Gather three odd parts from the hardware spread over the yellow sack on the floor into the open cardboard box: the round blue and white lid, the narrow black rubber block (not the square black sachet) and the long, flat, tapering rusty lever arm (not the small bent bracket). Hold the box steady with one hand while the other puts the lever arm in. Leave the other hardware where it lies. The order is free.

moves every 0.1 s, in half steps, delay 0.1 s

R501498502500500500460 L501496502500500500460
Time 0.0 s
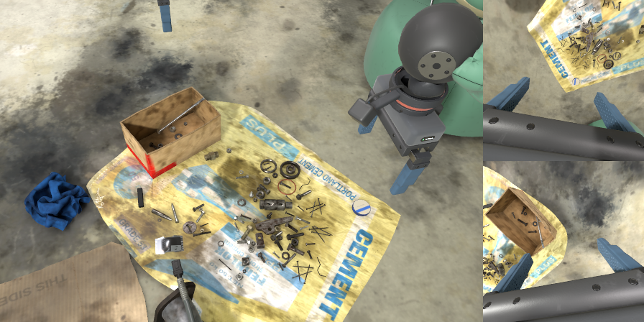C553 R459648464500600500476500597110e516604576 L561626341500600500477500597110e680585305

R504510499499498503460 L505510507500496500460
R508530493494492508460 L511530513500492500460
R513554489493486515460 L519554523500486500460
R516570486490482520460 L524572532500480500477
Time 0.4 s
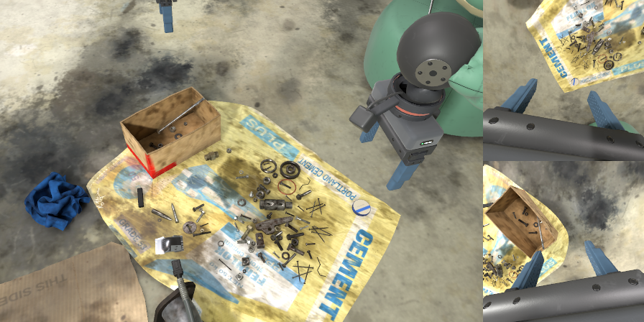C553 R460653463496600498472501596060e517606577 L562631343500600500472500596076e681585305

R519582483489480523500 L527584535500476500500
R517584483488480525500e521546522 L528588537500476500500
R519584483488480525500e521542522 L528588537498476501500
R521584482487478524500 L528588537498476501500
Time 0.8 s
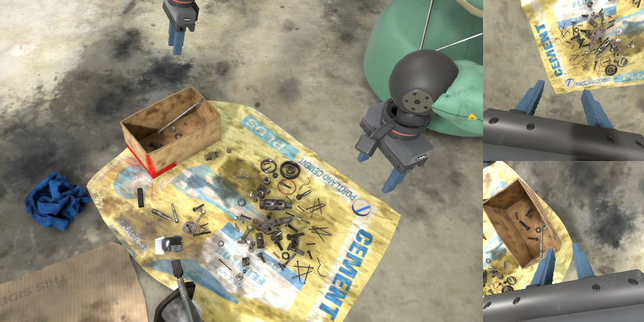C553 R464671459479597488458502591030e521615582 L568651351500600500456500590063e685587306

R519582483489480523500 L528588537500478500500
R519582483489480523500 L528588539501478502500
R516566486490484519500 L528586537501476502500
R513548489493488515500 L530590536500476500500
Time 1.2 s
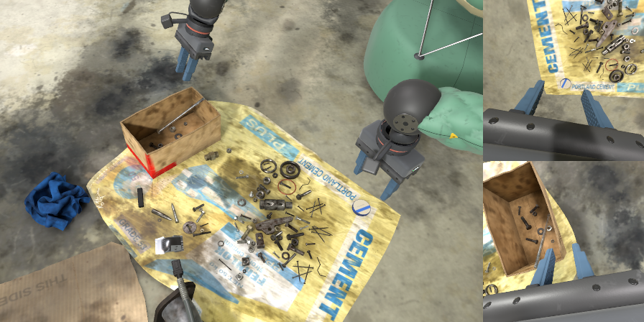C553 R468690455466591476444501583030e526625586 L574671359500600500441500580063e686591306

R508524493495492510500 L528590537500476500500
L528588539500476500500
R500498500 L528590539500476500500
L527586535500476500500
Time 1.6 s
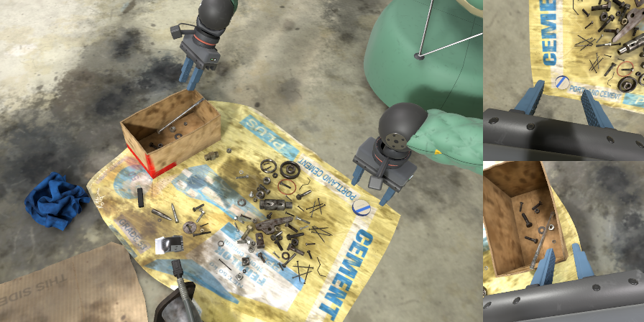C553 R469695454462588472440500580030e529630588 L580691367500600500426500568063e686600308

R500498500 L527586535500476500500
L527586535498478501500e495552517
L520570527499484503500
L511552513501492502500
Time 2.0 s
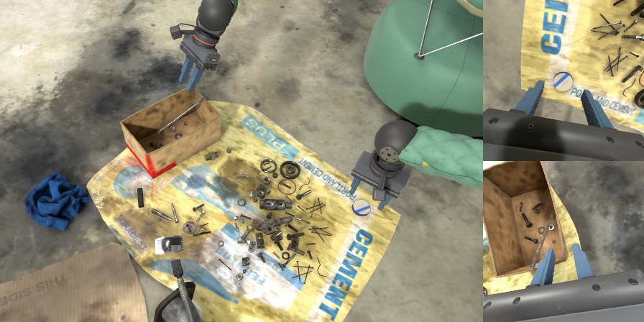C553 R469695454462588472440500580030e529630588 L586711374500600500416500554063e686611311

L504530505500498500500
hold
L500498500
hold
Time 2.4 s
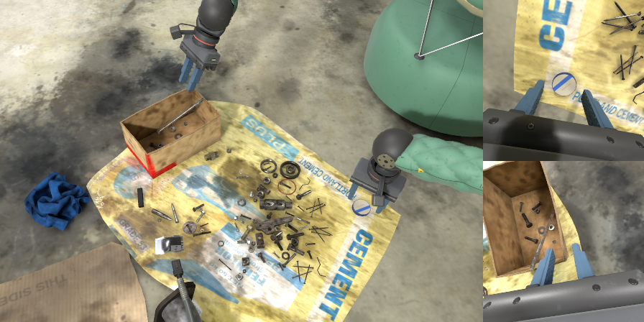C553 R469695454462588472440500580030e529630588 L587717376500600500415500552063e686615313

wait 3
R501494502 L500494500
hold
L500494500
hold
R500496500
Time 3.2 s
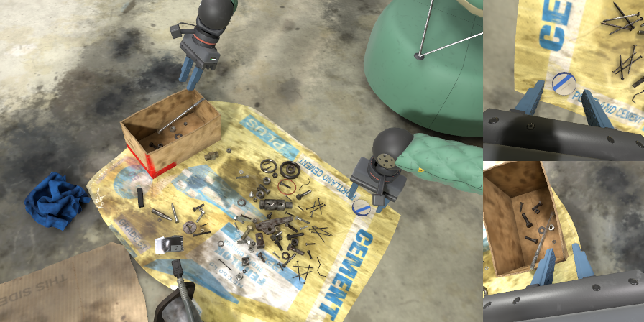C553 R469695454462588472440500580030e529630588 L587716376500600500415500552063e686615313

R499500498 L500500500
R494512496 L498510501
R490522491 L499518503
R488528489e498510477 L499520503
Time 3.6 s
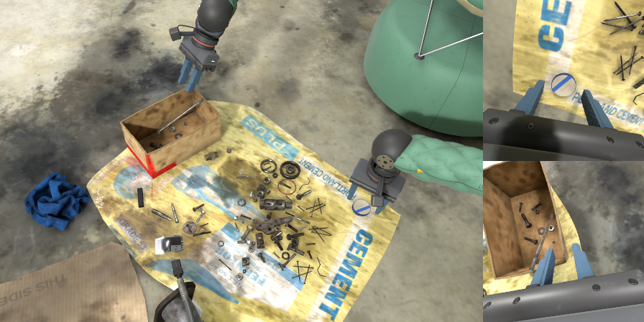C553 R468697453462588472440500580030e529630587 L587718376500600500415500552063e685616313

R488528491 L500518500
R487524494 L500518500
R491518493 L500514500
R496510495
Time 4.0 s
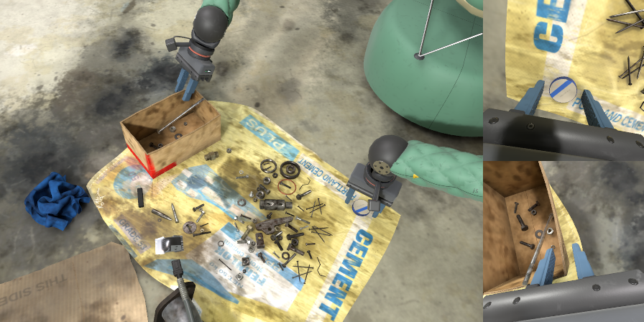C553 R466703451462588472441500580030e529632583 L586723376500600500415500552063e685619314

L502500499
hold
R501496502500500500470
hold
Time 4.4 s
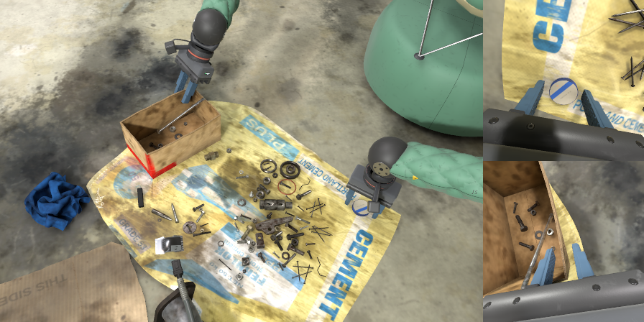C553 R465704451462588472440500580030e530633582 L587724376500600500415500552063e685620315

hold
hold
hold
R500500500500500500500
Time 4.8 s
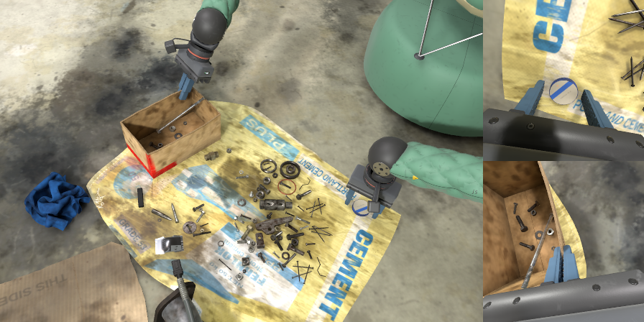C553 R465704451462588472441500580003e530633582 L587724376500600500415500552063e685620315

L500496500500498500490
L500496500500498500490
L500498500500500500490
L500498500500500500490
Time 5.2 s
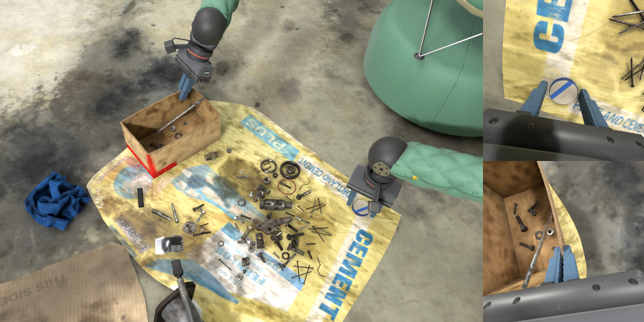C553 R465704451463588472441501580003e530633582 L587724376500600500414500552053e685620315

L501496502500500500490
L501496502500500500490
hold
hold
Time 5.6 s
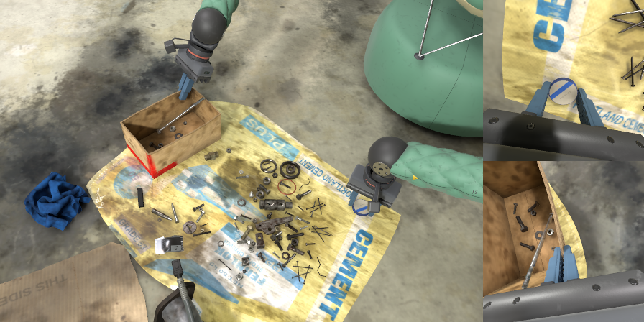C553 R465704451463588472441501580003e530633582 L587724376500600500414500552044e685620315

hold
hold
hold
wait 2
L498474501
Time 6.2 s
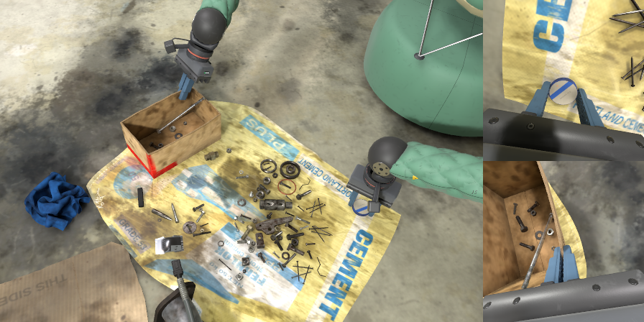C553 R465704451463588472441501580003e530633582 L587724376500600500414500552044e685620315

L492450503
L466442512500494500500
L435448527500486500500
L415460536500482500500
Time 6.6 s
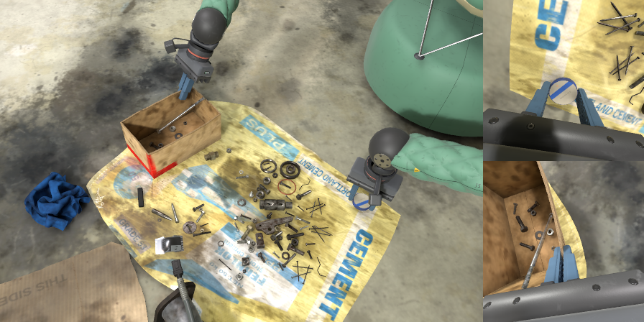C553 R465704451463588472441501580003e530633582 L583716377500600500414500550044e684618314

L406472539500482500500
L406478539500482500500e419566535
L404478540498480501500
L406476539498480501500
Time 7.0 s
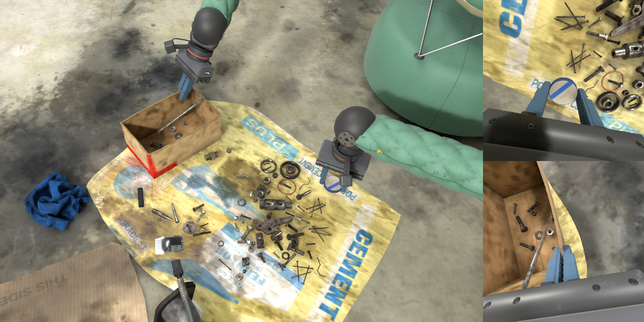C553 R465704451463588471441501580003e530633582 L564709385500600501407500538044e669632320

L404478540501482502500
L406478539501482502500
L404478540498480501500
L404478540498480501500
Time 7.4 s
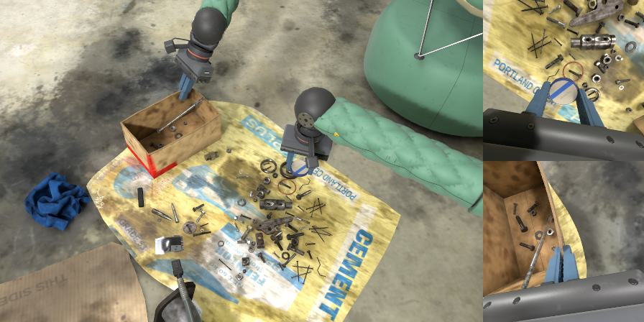C553 R465704451463588471441501580003e530633583 L543705394500600501403500524044e651644330

L406478539499482503500e410528551
L406478539499482503500e410520553
L406478539500482500500
L404476540500482500500
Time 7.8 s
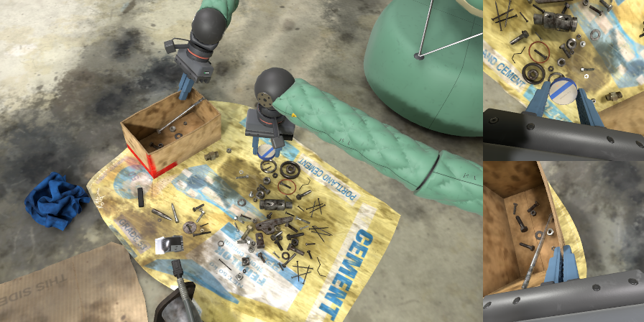C553 R465704451463588471441501580003e530633582 L522701403500600500400500509044e631650341

L404476540499480503500
L404476540499480503500
L406478539500480500500e412500563
L406478539500482500500e412494565
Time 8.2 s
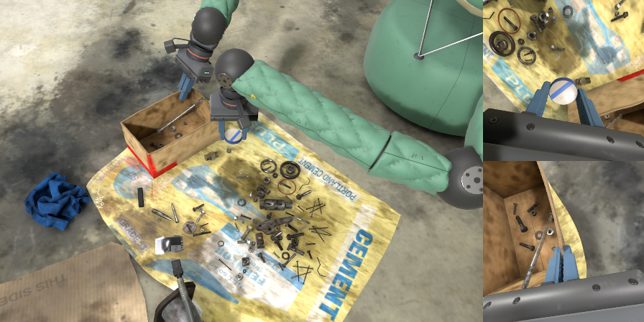C553 R465704451463588471441501580003e530633583 L498696413500600500400500492044e607652358

L404478540499482503500e416490568
L405478542499480503500
L406478539499480503500
L406478539499482503500
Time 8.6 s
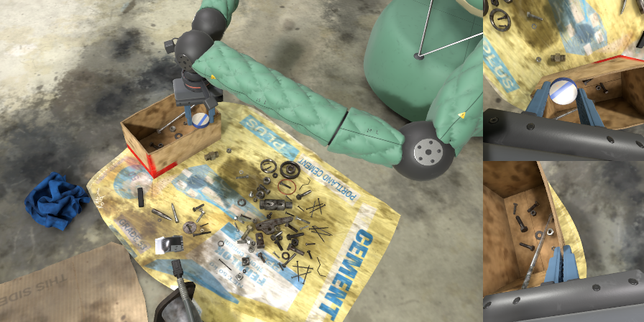C553 R465704451463588471441501580003e530633583 L479693420501600500402501480044e593650369

L415482534499484503500
L439498526501488502500
L465514514501492502500
L489514504
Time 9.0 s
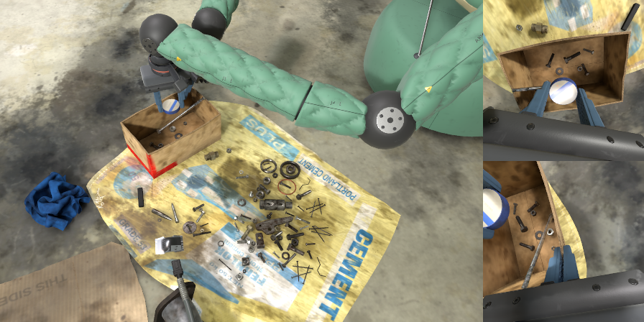C553 R465704451463588471441501580003e530633583 L461690428500600500405500468044e578645384

L498502501
R501498497
hold
R500498500
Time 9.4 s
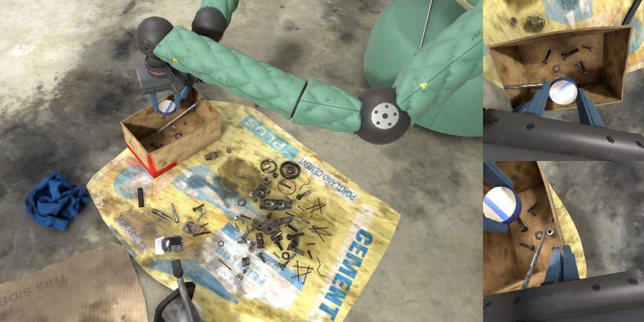C553 R465704451463588471441501580003e530633583 L460692429500600500406500466044e578646385

L500498500
L500502500
L502518499e498502505
L502538499
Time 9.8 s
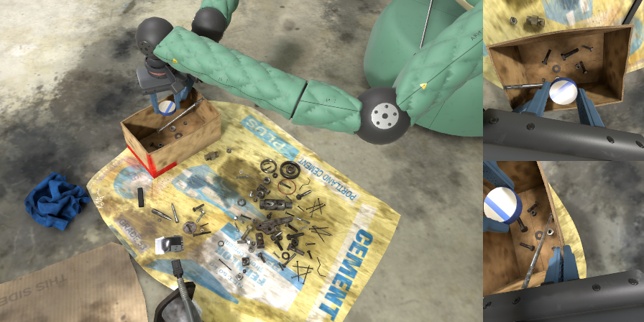C553 R465704451463588471441501580003e530633583 L460693429500600500406500466044e578646385

L502556499
L502568499500500500500
L502572499
L500566500
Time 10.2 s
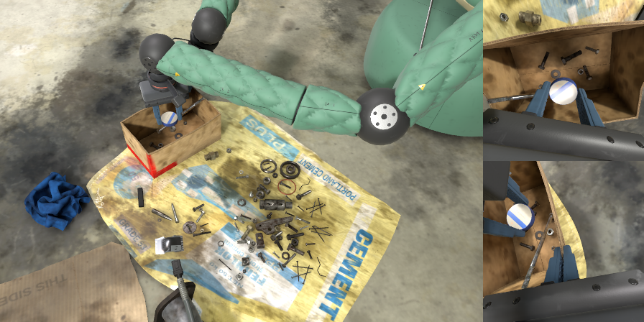C553 R465704451463588472441501580003e530633583 L460705428500600500406500466044e579649387

L500552500
L502538499e497508516
L500526500e496502512
L500516500
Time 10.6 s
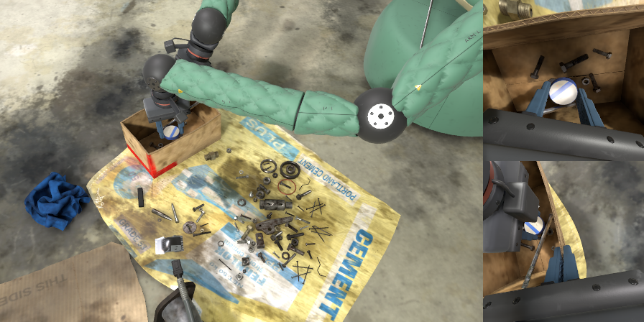C553 R465704451463588472441501580003e530633583 L460718428500600500406500466044e580651391

L502508499
L502500499500500500512
hold
hold
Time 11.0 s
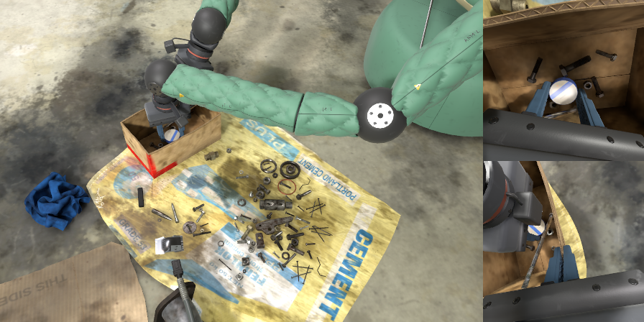C553 R465704451463588471441501580003e530633583 L460720428500600500406500466044e580652391

hold
hold
hold
L500472500
L500446500
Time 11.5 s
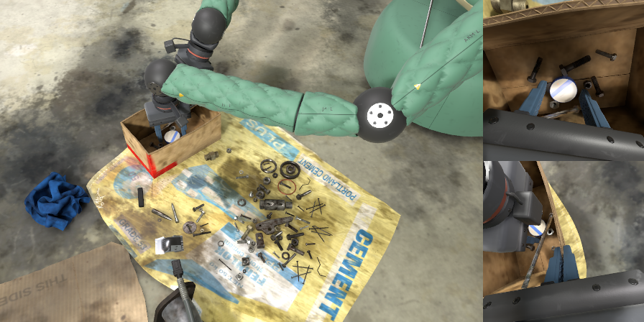C553 R465704451463588471441501580003e530633583 L460720428500600500406500466056e580652391

L499420496500502500500
L497406492500504500500
L490404472500506500500e486466473
L483418447500508500473e483460470
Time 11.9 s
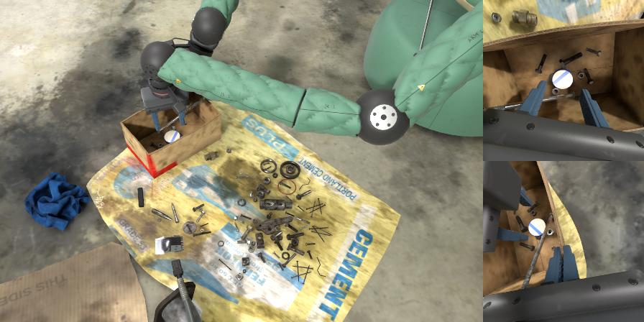C553 R465704451463588471441501580003e530633583 L460705427500600500405500468056e579649387

L477448421500508500500e486464473
L472474408500506500500e486466479
L471494400499506498500
L471498400500506500500
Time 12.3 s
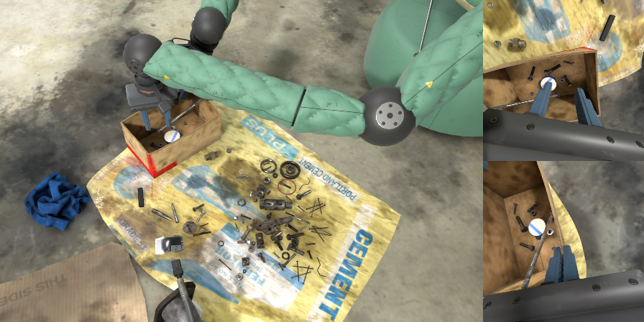C553 R465704451463588471441501580003e530633583 L455693412500600500404500473030e576640380

L471506398500506500500
L471514406500506500500
L475534422499506503500
L483554438499504503500
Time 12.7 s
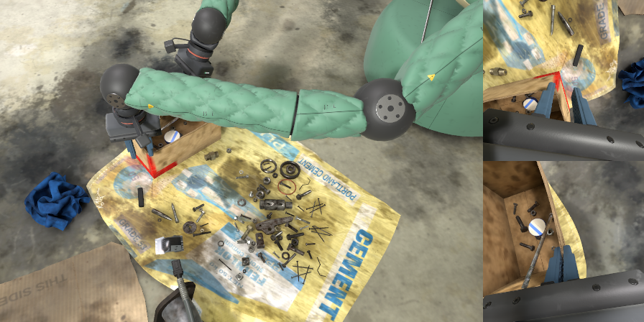C553 R465704451463588471441501580003e530633583 L447696388501600500402501478029e572632379

L491570461
L495574480
L498564494
L500544500
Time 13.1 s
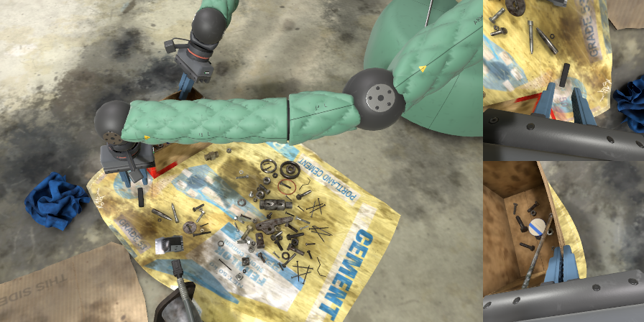C553 R465704451463588471441501580003e530633583 L445712380500600500402501479029e568633386

L503522501
hold
R502498499
hold
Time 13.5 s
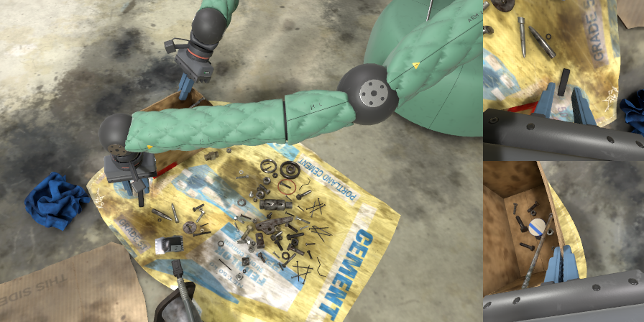C553 R465704451463588471441501580003e530633583 L445716380500600500402500479029e568633387

hold
hold
L502508499
L503518497
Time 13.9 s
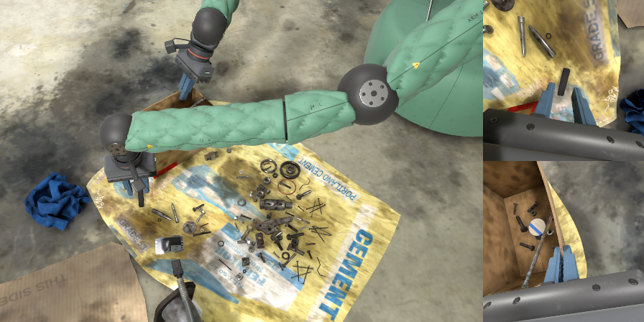C553 R466704451463588472441501580003e530633583 L445717380500600500402500479029e568633388

L504520499
L502518499500500500500
L503516501
L503512501
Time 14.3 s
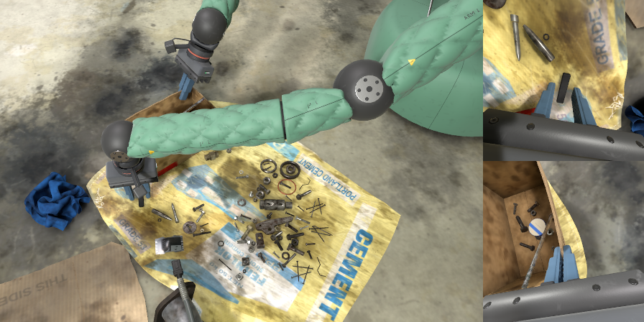C553 R466704451463588471441501580003e530633583 L445722380500600500402500479029e566633390

L503506501
hold
hold
L503496501500500500490
L503496501500500500490
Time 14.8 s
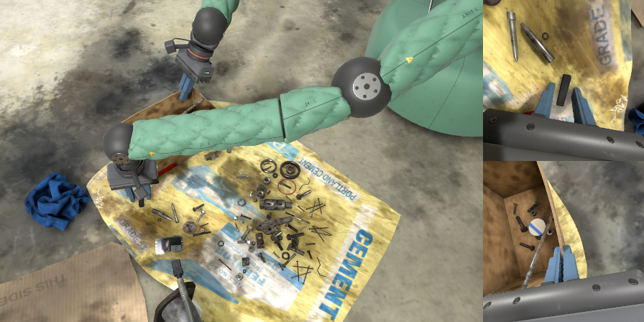C553 R466704451463588471441501580003e530633583 L445724380500600500402500479029e566633392

L502496499500500500490
L502496499500500500490
L504496501500500500490
L504496501500500500490
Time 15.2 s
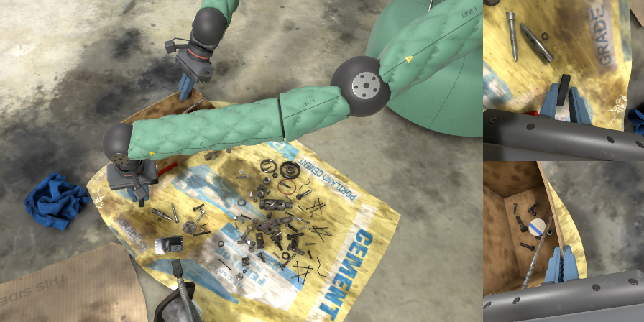C553 R466704451463588471441501580003e530633583 L445724380500600500402500479019e565633392

L503496501500500500488
hold
hold
hold
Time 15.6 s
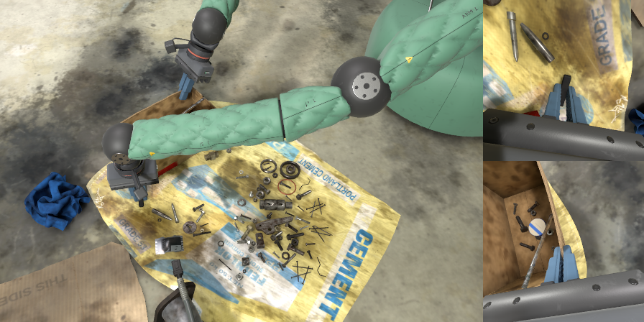C553 R466704451463588472441501580003e530633583 L445724380500600500402500479011e566633392

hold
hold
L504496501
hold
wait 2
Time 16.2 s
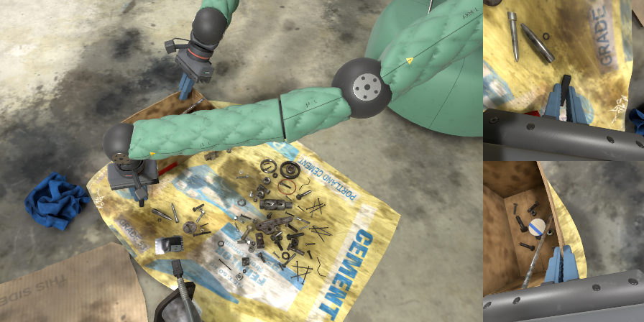C553 R466704451463588471441501580003e530633583 L445724380500600500402500479011e566633392

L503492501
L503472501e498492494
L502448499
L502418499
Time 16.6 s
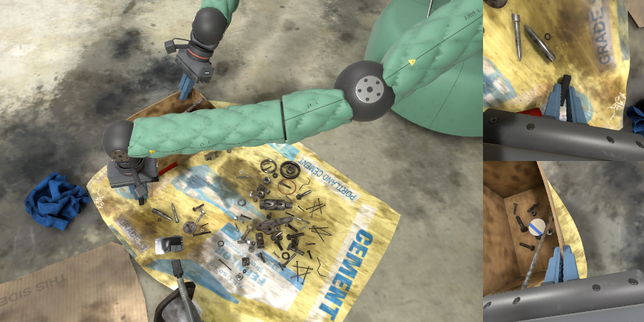C553 R466704451463588471441501580003e530633583 L445720380500600499402500479011e567633389

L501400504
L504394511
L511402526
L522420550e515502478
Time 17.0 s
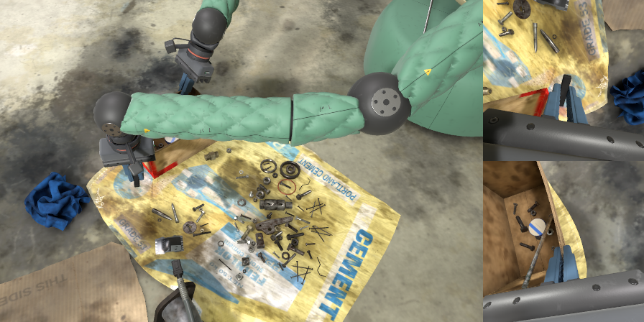C553 R466704451463588471441501580003e530633583 L446700382500600500402500479012e571632380

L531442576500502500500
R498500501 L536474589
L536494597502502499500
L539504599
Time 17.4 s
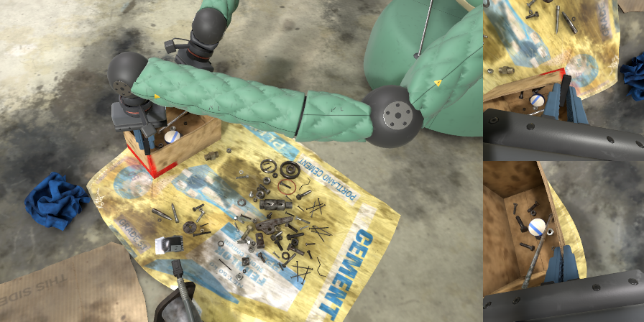C553 R465704451463588471440501580003e530633583 L453690398500600499402499480013e576635375

L540504601500502500500e511534519
L539506599500504500500e508530523
R502498499 L536504591e507530525
L528504568e504524524
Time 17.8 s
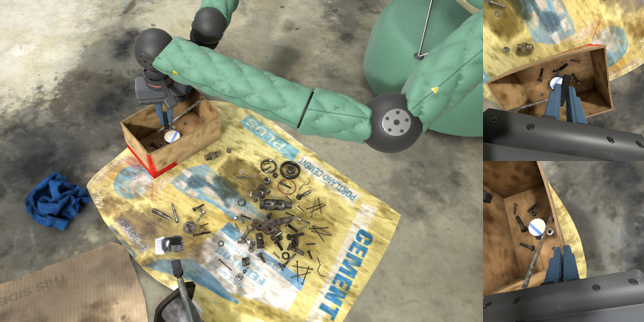C553 R465704451463588471441501580003e530633583 L461692420499600499402499483011e580642377

L519502548
L508498523
hold
L503498501
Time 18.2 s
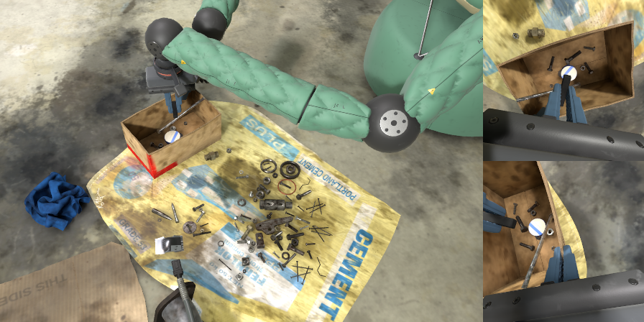C553 R465704451463588471441501580003e530633583 L465693428500600500402500482011e581646380

hold
L500502500
L497522499
L500546500500502500500
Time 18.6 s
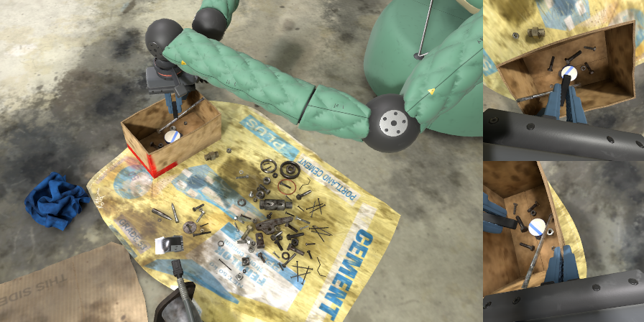C553 R465704451463588471441501580003e530633583 L465694428500600500402500483011e581646380

L500566500
L499576498500500500500
L500572500e502518523
L500558500
